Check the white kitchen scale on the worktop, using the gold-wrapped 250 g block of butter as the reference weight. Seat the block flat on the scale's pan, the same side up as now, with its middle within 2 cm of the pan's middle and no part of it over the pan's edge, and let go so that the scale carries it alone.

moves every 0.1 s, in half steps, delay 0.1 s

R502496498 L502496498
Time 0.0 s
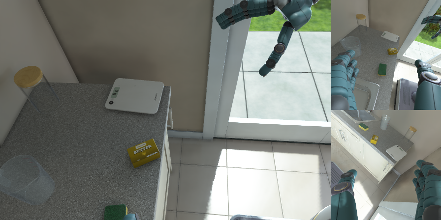C553 R558645435422555472449469580201t500381732i537616735m500616735r463616735e630500404 L444627278499552585597481513201t500620732i537383734m500383734r463383734e530510192

R493498490500500498500t500506500i500494500m500494500r500494500
R479502481500502496500t500511500i500489500m500489500r500489500
R455508463501504492500t500511500i500489500m500489500r500489500 L502498496
R436514446503506488500t500509499i500489499m500489499r500489499
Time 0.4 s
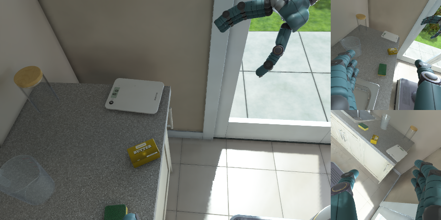C553 R556646434422556472449470581194t500387732i537610735m500610735r463610735e629499404 L444627278499552585597481513201t500620732i537383734m500383734r463383734e530510192

R421516429503506486500t500507500i500489500m500489500r500489500
R416516424503508486500t500506500i500489500m500489500r500489500
R416516424503508486500t500506500i500488500m500488500r500488500
R418516422503506484500t500507500i500489500m500489500r500489500
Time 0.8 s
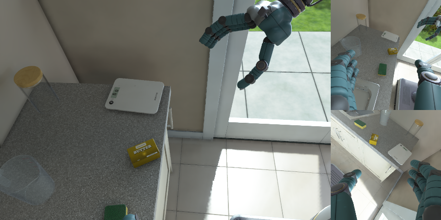C553 R539651420427564477451474583168t500398733i537594735m500594735r463594735e625495398 L443627277499552585597481513201t500620732i537383734m500383734r463383734e530510192

R418516422503506484500t500508500i500489500m500489500r500489500
R416516422503506486500t500509499i500488500m500488500r500488500
R416518420503508486500t500509499i500488500m500488500r500488500
R418518420503508486500t500510499i500490500m500490500r500490500
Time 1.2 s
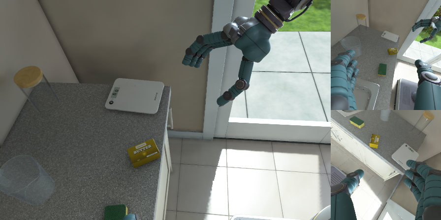C553 R524655406432571480452478585147t500406733i537582735m500582735r463582735e619492394 L443627277499552585597481513201t500620732i537383734m500383734r463383734e530510192

R420518421503506486500t500510500i500495500m500495500r500495500
R422518423503506488500t500511500i500497500m500497500r500497500
R429516433501506490500t500511500
R446514446501504492500t500502500i500497500m500497500r500497500
